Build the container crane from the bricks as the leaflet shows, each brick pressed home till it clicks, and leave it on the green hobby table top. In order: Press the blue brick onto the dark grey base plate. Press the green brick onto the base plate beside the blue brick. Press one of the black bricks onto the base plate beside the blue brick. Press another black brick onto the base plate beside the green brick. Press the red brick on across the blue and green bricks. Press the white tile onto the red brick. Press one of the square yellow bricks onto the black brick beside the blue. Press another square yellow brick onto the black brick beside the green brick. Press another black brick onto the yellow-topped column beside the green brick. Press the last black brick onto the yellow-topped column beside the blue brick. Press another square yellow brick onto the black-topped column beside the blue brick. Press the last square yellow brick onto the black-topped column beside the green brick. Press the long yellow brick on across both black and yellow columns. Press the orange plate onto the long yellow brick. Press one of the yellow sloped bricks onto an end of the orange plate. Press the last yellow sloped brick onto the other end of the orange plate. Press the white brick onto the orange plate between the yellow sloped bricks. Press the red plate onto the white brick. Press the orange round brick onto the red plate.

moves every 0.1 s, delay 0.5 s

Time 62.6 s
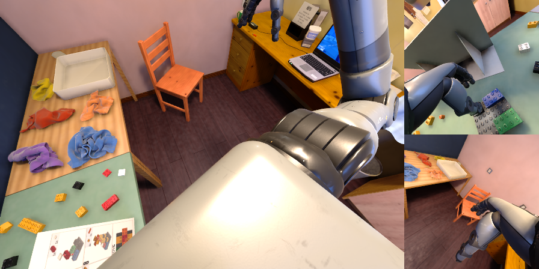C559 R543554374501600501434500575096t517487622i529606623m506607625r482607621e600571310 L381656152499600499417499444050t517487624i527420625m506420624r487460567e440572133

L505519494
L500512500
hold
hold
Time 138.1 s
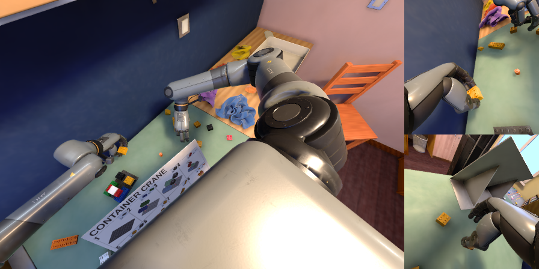C559 R480662350500600501497501400049t517514624i527580625m506580625r487540566e547569347 L407652317498600502484501401027t517477624i525433625m506433624r487458557e386577206

L500519499500505500500
L500514499
L501508499
L500505499
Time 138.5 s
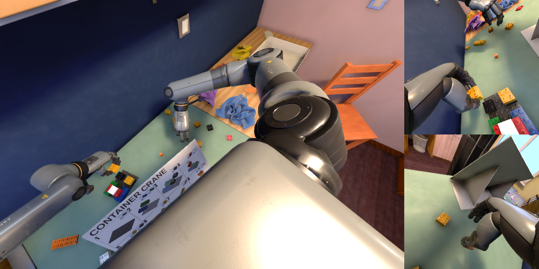C559 R480662350500600501497501400049t517514624i527580625m506580625r487540566e547569348 L401661301498600502464501407027t517477624i525433625m506433624r487458557e384571201

hold
hold
hold
Lt502488498m500505499r500499499
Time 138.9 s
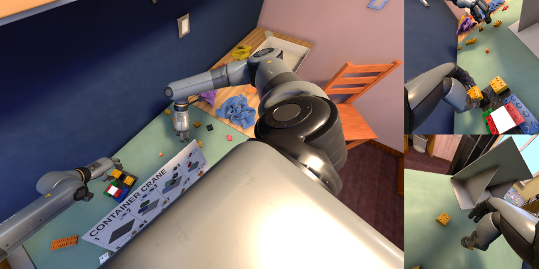C559 R480662350500600501497501400049t517514624i527580625m506580625r487540566e547569347 L400669299498600502459501409027t517477624i525433625m506433624r487458557e384573203

hold
hold
L499505500498500498500t503481495i499510497m500508497r500500501
L498509500497500497500t503472491i499514496m500513495
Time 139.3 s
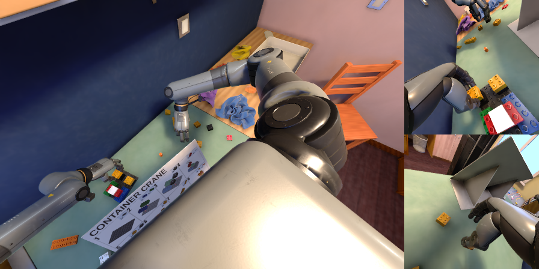C559 R480662350500600501497501400049t517514624i527580625m506580625r487540566e547569347 L400670300498600502459501409027t517477624i525433625m506433624r487458557e384573203

L499508500t503471490i499515495
L499505500t503470490i499516495m500514495
L500503499r500500499
hold
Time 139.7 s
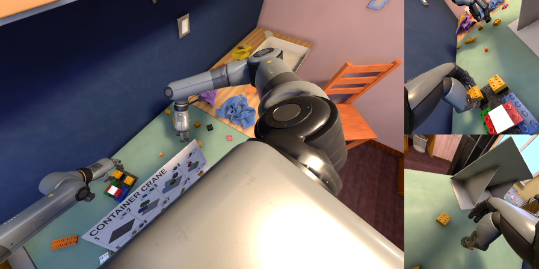C559 R480662350500600501497501400049t517514624i527580625m506580625r487540566e547569348 L400671300499600501459500409027t517476624i525433625m506433625r486457556e384573205

hold
hold
L500505500
L500509500
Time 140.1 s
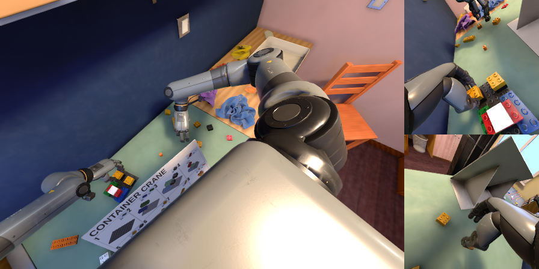C559 R480662350500600501497501400049t517514624i527580625m506580625r487540566e547569347 L400673300501600499459500409026t517475624i525433625m506433625r486457557e384573206

L500512499
L500512499
L500512499
hold
L500506499
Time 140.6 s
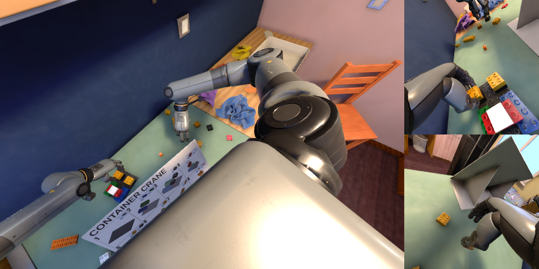C559 R480662350500600501497501400049t517514624i527580625m506580625r487540566e547569348 L400674300501600499459500409026t517475624i525433625m506433625r486457556e384574207

L500502499
L500499499
L500497499
L500496500
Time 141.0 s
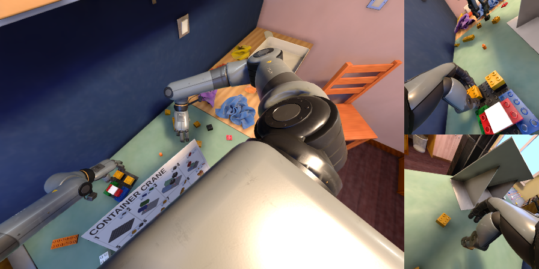C559 R480662351500600501497501400049t517514624i527580625m506580625r487540566e546569348 L400675300501600500459500409025t517476624i525434624m506434624r486457556e384575208

L500497500
hold
hold
L499501500t502477493i499512497m500511496
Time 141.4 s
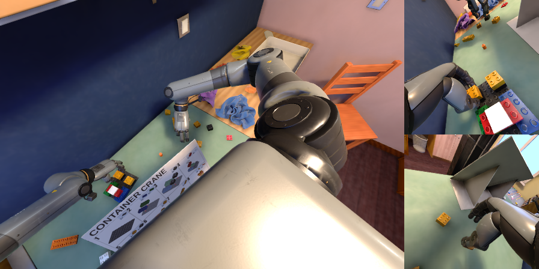C559 R480662350500600501497501400049t517514624i527580625m506580625r487540566e547569347 L400675299501600499459500409026t517476624i525434625m506434624r486457556e385574206

L499502500t501492498i500504499m500504499
Lt500501500i500499500m500499500
L501498499t500501500
L501492500t500501500i500498500m500498500
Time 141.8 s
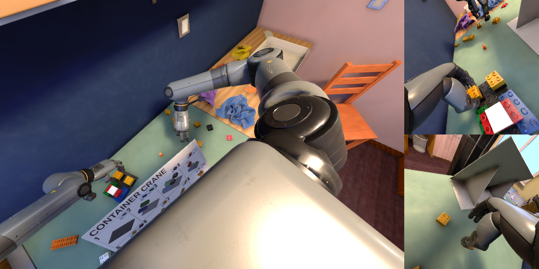C559 R480662350500600501497501400049t517514624i527580625m506580625r487540566e547569347 L400674299501600499459500409026t517476624i525434625m506434624r486457556e385574206

L500487500t500501500i500498500m500498500
L500483500t500504500i501494500m500494500r500501502
L500483500t500509500i501490500m500489500r500501505e496487498
L500489500t500510500i501488500m500488500r500503506e497491500
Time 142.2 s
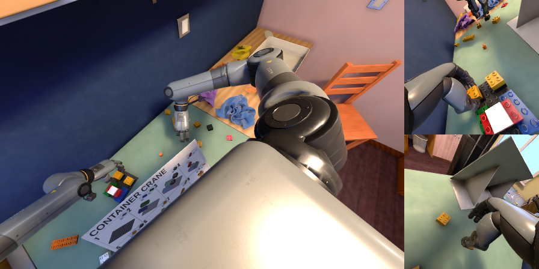C559 R480662350500600501497501400049t517514624i527580625m506580625r487540566e547569347 L400675299501600499459500409029t517478624i525433625m506433625r486457556e385574206

L500496500r500502506
Lr500501505
Lt500501500r500500504
hold
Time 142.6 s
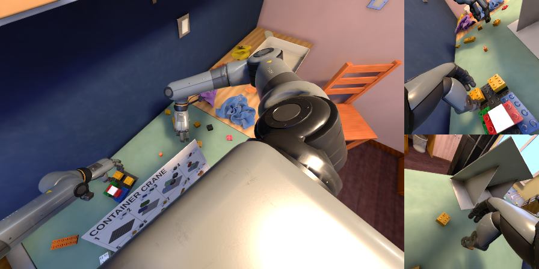C559 R480662350500600501497501400049t517514624i527580625m506580625r487540566e547569347 L400669299501600499459500409037t516481624i526428625m506428625r487458557e383570205

Le503510494
Le507521488
Le510526485
Le512526486
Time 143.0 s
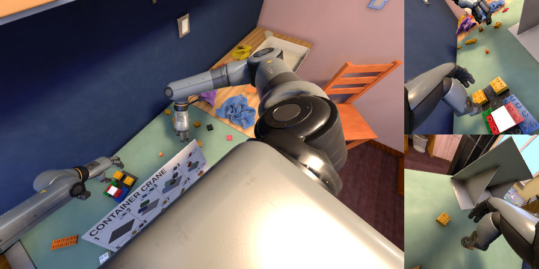C559 R480662350500600501497501400049t517514624i527580625m506580625r487540566e547569347 L400667299501600499459500409055t516489624i527418625m506418625r487460565e383569205

Le514527487
Le515527489
Le517528490
Le519528492
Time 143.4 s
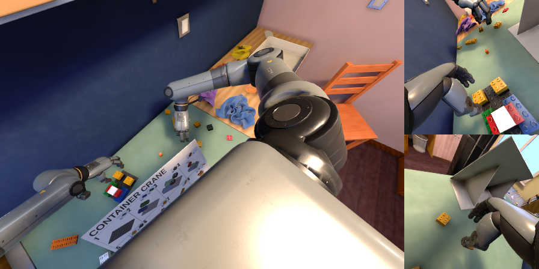C559 R480662350500600501497501400049t517514624i527580625m506580625r487540566e547569347 L400667299501600499459500409055t516489624i527418625m506418625r487460566e386576200

Le521528493
Le518523496
hold
L500500500
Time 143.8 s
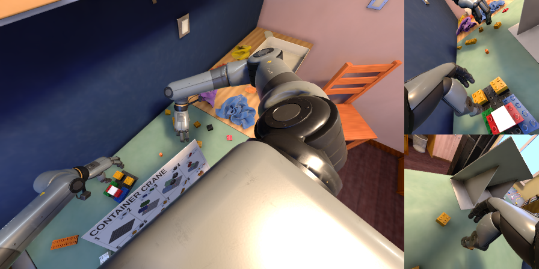C559 R480662350500600501497501400049t517514624i527580625m506580625r487540566e547569347 L400667299501600499459500409055t516489624i527418625m506418625r487460566e392588195

hold
hold
L500498500
L499490500500498500500
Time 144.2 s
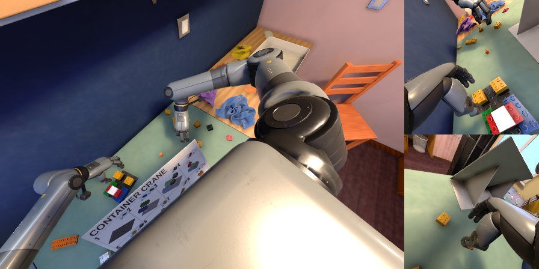C559 R480662350500600501497501400049t517514624i527580625m506580625r487540566e547569347 L400667300501600499459500409055t516489624i527418625m506418625r487460566e399597193

L498481498500495499500
L495479487500492499500
L489482473500490500500
L485490460500490501500
L483497451500490501500
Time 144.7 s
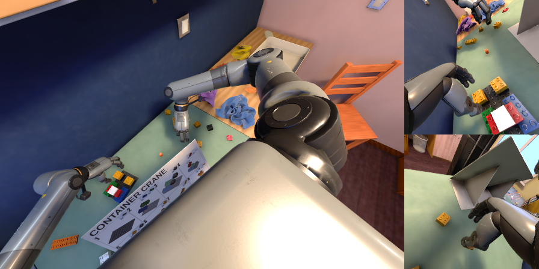C559 R480662350500600501497501400049t517514624i527580625m506580625r487540566e547569347 L400666299501600499459500409055t516489624i527418625m506418625r487460566e398596193

L484502448500490500500
L486503447500489500500
L490502447500489500500
L493502446500490500500
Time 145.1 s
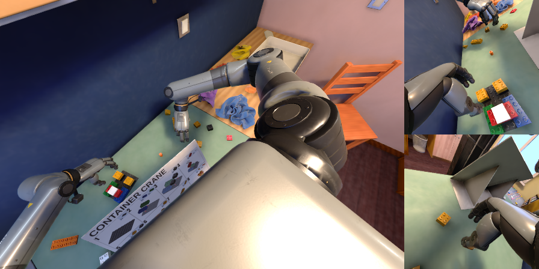C559 R480663350500600501497501400049t517514624i527580625m506580625r487540566e547569347 L397658292501600500470500404055t516489624i527418625m506418625r487460566e398591180

L496503446500490500500e518469463
L498504447500490500500e520471468
L500510455499490501500
L502517465499490501500
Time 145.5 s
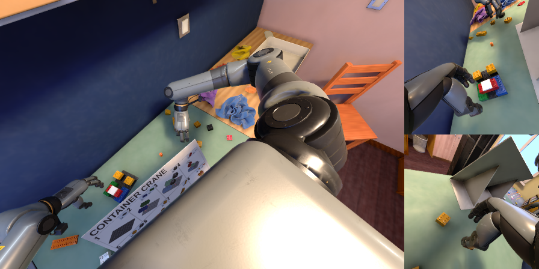C559 R480662350500600501497501400049t517514624i527580625m506580625r487540566e547569347 L390659269501600500486500401055t516489624i527418625m506418625r487460566e403580161

L502522480500491500500
L500524493500493500500
L500520500
L500515501
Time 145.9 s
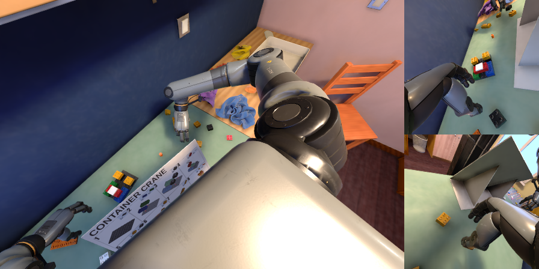C559 R480662350500600501497501400049t517514624i527580625m506580625r487540566e547569347 L388660247500600501501501400055t516489624i527418625m506418625r487460566e412569147

L500509500
L501505500
L501502500
hold
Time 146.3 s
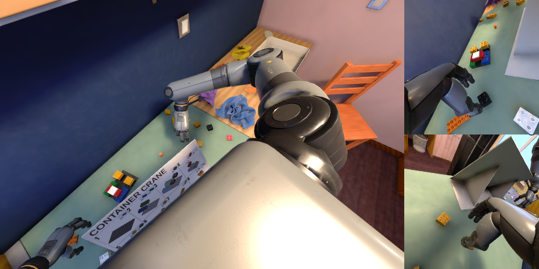C559 R480662350500600501497501400049t517514624i527580625m506580625r487540566e547569347 L389669240500600501513501401055t516489624i527418625m506418625r487460566e419576144

hold
hold
hold
L501509498499499500500t500495500i500505500m500505500
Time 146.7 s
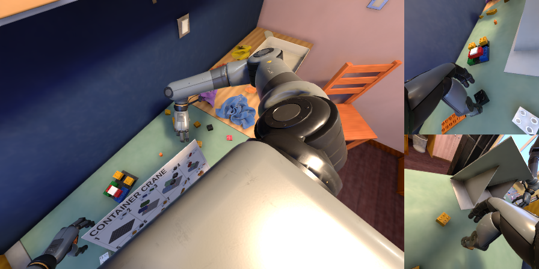C559 R480662350500600501497501400049t517514624i527580625m506580625r487540566e547569347 L389673240500600501513501401055t516489624i527418625m506418625r487460566e420579145

L501516497
L501517499t500495500i500505500m500505500
L500513500t500496500i500505500m500505500
L500508500t500496500i500505500m500505500
L500504500t500496500i499506500m500505500
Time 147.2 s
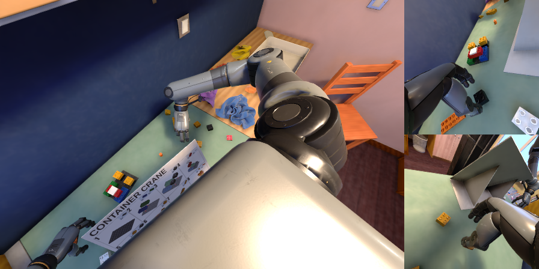C559 R480662350500600501497501400049t517514624i527580625m506580625r487540566e547569347 L389674239500600500513500401053t516488624i527419625m506419625r487460566e420580145

Lt500495500i499506500m500505500
L500500500t500495500i499506500m500505500
Lt500495500i499506500m500505500
L500499500t500495500i499506500m500505500
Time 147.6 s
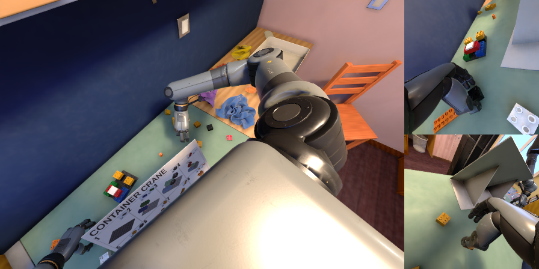C559 R480662350500600501497501400049t517514624i527580625m506580625r487540566e547569347 L389680239500600500514500401041t516483624i526426625m506426625r487460566e421583146

L500496500t500498499i500502499m500501499
L500493500t501493499i500503499m500502499r500500499
L500490500t501489497i500504498m500503498r500500497
L501488500t501487497i500506498m500505498
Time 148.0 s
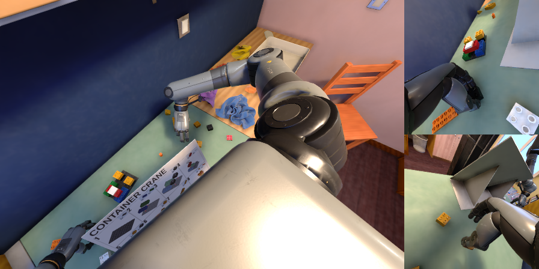C559 R480662350500600501497501400049t517514624i527580625m506580625r487540566e547569347 L389680239500600500514500401030t516478624i525432625m506432625r487460566e421584147

L500492500r500500497
L500497500t501489498r500500497
Lr500500497
Lr500500497
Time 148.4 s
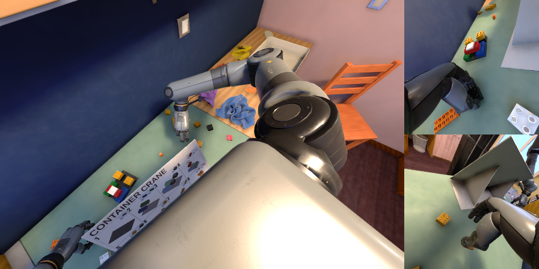C559 R480662350500600501497501400049t517514624i527580625m506580625r487540566e547569347 L389677239500600500514500401028t516477624i525433625m506432624r487460565e421582146

hold
Lr500499497
L500500499
hold
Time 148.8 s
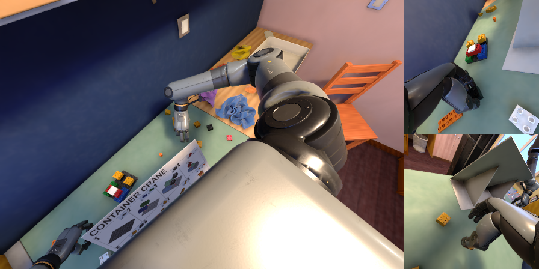C559 R480662350500600501497501400049t517514624i527580625m506580625r487540566e547569347 L389675239500600500514500401027t516477623i525433624m506433624r487460561e420581145

Lr500499499
hold
hold
L499490500500502500500
L499480502500505500500
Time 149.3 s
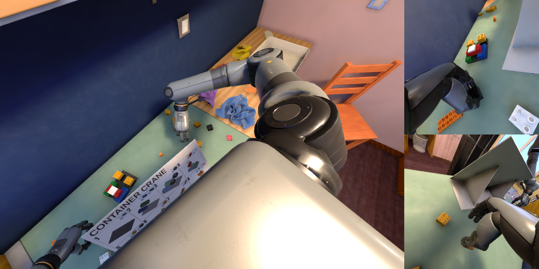C559 R480662350500600501497501400049t517514624i527580625m506580625r487540566e547569347 L389675239500600500514500401027t516477623i525433624m506433624r487459558e420580145

L499474513500508500500
L499474527500510500500
L499479541500510500500
L500485551500510500500
L502487555500510500500
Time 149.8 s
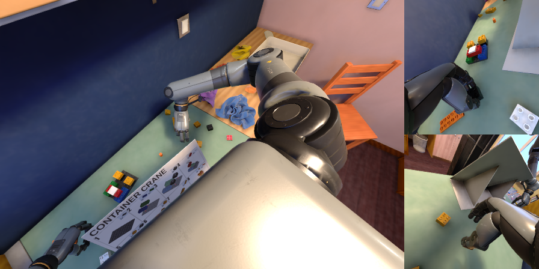C559 R480662350500600501497501400049t517514624i527580625m506580625r487540566e547569347 L389671239500600500510500401027t516477623i525433624m506433624r487458557e418576145

L506487555500510500500
L509488553500510499500
L512489553500510500500
L514489553500510500500
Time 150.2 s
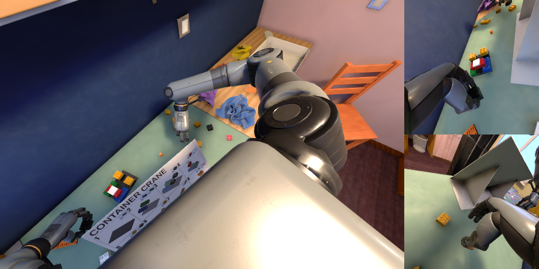C559 R480662350500600501497501400049t517514624i527580625m506580625r487540566e547569347 L389662255499600500496500400027t516477623i525433624m506433624r487458557e407576153

L516491551500510500500
L516498545501510500500
L514507536501510500500
L508516520500508500500
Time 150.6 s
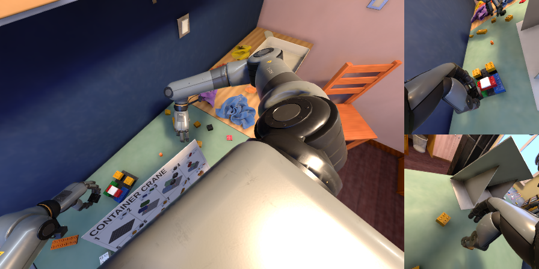C559 R480662350500600501497501400049t517514624i527580625m506580625r487540566e547569347 L392657278500600499480499402027t516477623i525433624m506433624r487458557e400586170

L502521506500506500500
L500519499501504500500
L500514498
L500508499
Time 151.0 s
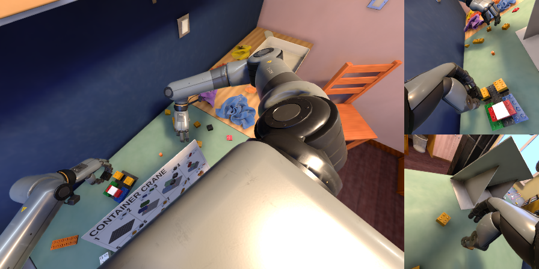C559 R480662350500600501497501400049t517514624i527580625m506580625r487540566e547569347 L399657298499600499466499406027t516477623i525433624m506433624r487458557e397593189

L500504500
hold
L500501500
hold
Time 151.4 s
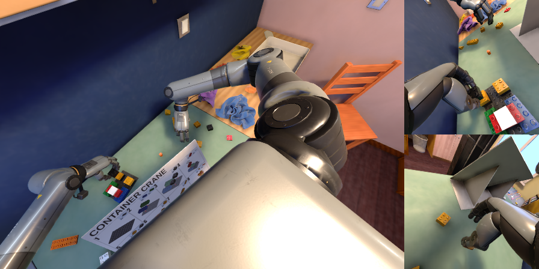C559 R480662350500600501497501400049t517514624i527580625m506580625r487540566e547569347 L400665299500600499460499408027t516477623i525433624m506433624r487458557e398596193

hold
hold
L501503501t503482496i499509498m500508498r500499500
L502506501499499499500t504472491i499514496m500512495
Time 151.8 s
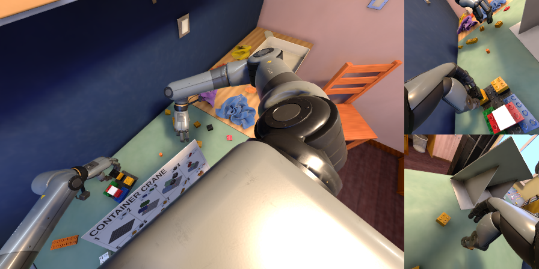C559 R480662350500600501497501400049t517514624i527580625m506580625r487540566e547569347 L400666299499600499460499408027t516477623i525433624m506433624r487458557e398596193

L501507501t504471491i499515496m500513495
L500506500i499516495m500513495
hold
Lt503471490
hold
